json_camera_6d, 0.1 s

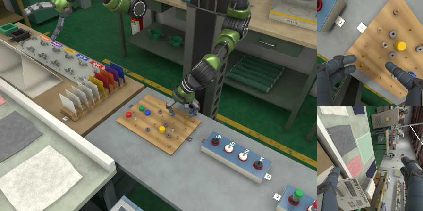R -474 -326 1064, -70 71 -9, -36 -46 -81, 126, tips 0 -75 146, 12 74 147, -12 74 147. L 103 37 1142, 2 72 69, -100 0 3, 59, tips 0 41 140, 12 -35 137, -12 -35 137. Base. Camera 897, -1 -72 -69
{"right": {"position": [-0.474, -0.326, 1.064], "rotation": [0.617, 0.539, -0.574, -0.357, -0.458, -0.814], "gripper": 0.126, "thumb": [0.000, -0.075, 0.146], "index": [0.012, 0.074, 0.147], "middle": [-0.012, 0.074, 0.147]}, "left": {"position": [0.103, 0.037, 1.142], "rotation": [-0.020, 0.690, -0.724, -1.000, 0.001, 0.028], "gripper": 0.059, "thumb": [0.000, 0.041, 0.140], "index": [0.012, -0.035, 0.137], "middle": [-0.012, -0.035, 0.137]}, "base": [0.000, 0.000, 0.000]}

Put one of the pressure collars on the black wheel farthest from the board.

{"right": {"position": [-0.474, -0.326, 1.064], "rotation": [0.617, 0.539, -0.573, -0.357, -0.458, -0.814], "gripper": 0.126, "thumb": [0.000, -0.075, 0.146], "index": [0.012, 0.074, 0.147], "middle": [-0.012, 0.074, 0.147]}, "left": {"position": [0.054, 0.018, 1.186], "rotation": [-0.218, 0.676, -0.704, -0.976, -0.143, 0.165], "gripper": 0.040, "thumb": [0.000, 0.030, 0.129], "index": [0.012, -0.025, 0.130], "middle": [-0.012, -0.025, 0.130]}, "base": [0.000, 0.000, 0.000]}
